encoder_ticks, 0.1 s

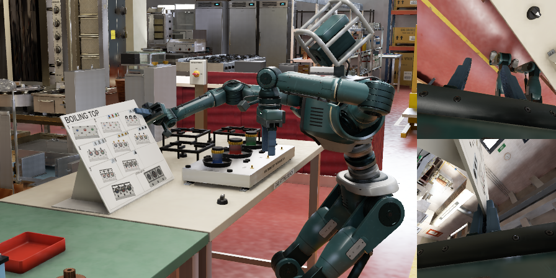R joints 94 27 -120 51 65 45 76, 740 -125 1063, 62 75 24, -74 46 50, 3. L joints 142 71 -126 110 -71 98 35, 384 361 1012, -1 0 -100, 0 -100 0, 53. Torso joints 315. Base. Camera 854 2018 1362, -17 -97 -18, -98 17 0
3121,2358,687,2624,2789,2556,2908,3,3661,2854,611,3297,1241,3160,2448,53,315,0,0,2048

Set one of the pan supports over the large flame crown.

3116,2356,692,2618,2791,2568,2904,0,3661,2856,611,3297,1241,3160,2447,53,315,-13,-20,2049
